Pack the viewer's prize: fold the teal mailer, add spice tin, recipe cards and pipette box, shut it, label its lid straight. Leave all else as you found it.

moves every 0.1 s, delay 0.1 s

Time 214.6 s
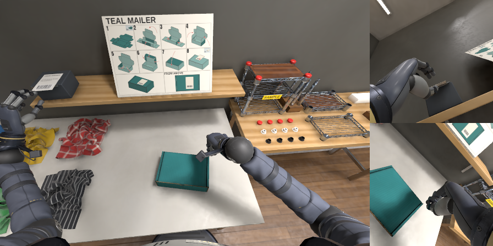C551 R529642323500600500476500597000t514542624i521551626m504551625r487551622l472553609e599623259 L365594352519500598500600500027t515474624i524432625m507432626r490460566l479461560e407626251 E500550

L498500518t500496499m500502499
Rt501503499i500497499 L497500519t500500501i500503500m500502500r500500501
L497500518t500499500i500501500r500501500
L498499517t501493499i500504499m500504499r500500498l500500498
L499499510t500498500i500501500m500501500r500500499l499500500
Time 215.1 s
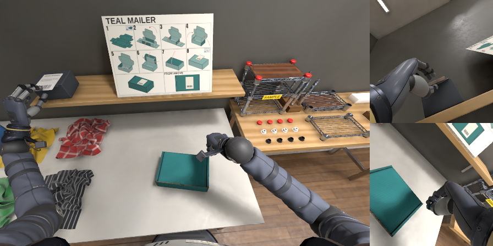C551 R529642323500600500476500597000t514542624i521552626m504551625r487551622l472553609e599623259 L363594362519500598500600500020t515471624i523435625m506436625r490460566l479461560e406623259 E500550

Rt501504499 Lt500501500m500499500r500500501
L500500500t499504501i500498501m500498501r500500501l500500501
Lt500498500i500503500m500503500
Li500505500m500504500
Lt500496500i500506500m500505500
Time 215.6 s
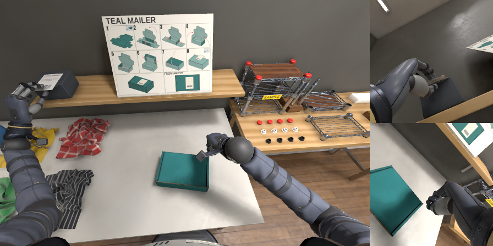C551 R529642323500600500476500597000t514542624i521552626m504551625r487551622l472553609e599623259 L363594364519500598500600500016t515469624i523438625m506438625r490460566l478461560e405621262 E500550

Lt500497500i500505500m500504500
Lt500497500i500505500m500504500
Lt500497500i500506500m500505500
Lt500497500i500506500m500505500
Lt499497500m500505500
